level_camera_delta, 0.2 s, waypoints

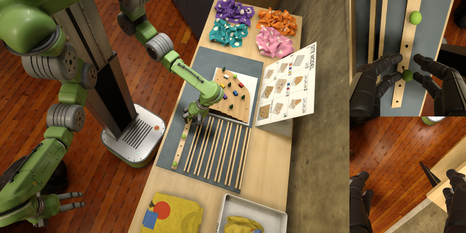R -394 807 18, 0 100 0, 91 0 41, 126, tips 18 -74 147, 18 74 147, -18 74 147, -18 -74 147. L 92 965 440, -29 96 -6, -95 -28 15, 17, tips 19 17 146, 18 -17 147, -18 -18 147, -18 17 147. Base. Camera 1028, 1 90 43, 100 -1 0

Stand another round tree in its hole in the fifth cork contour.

R500500500 L507481508500495500501t500500500i500500500m500502499r500498500 B500500500
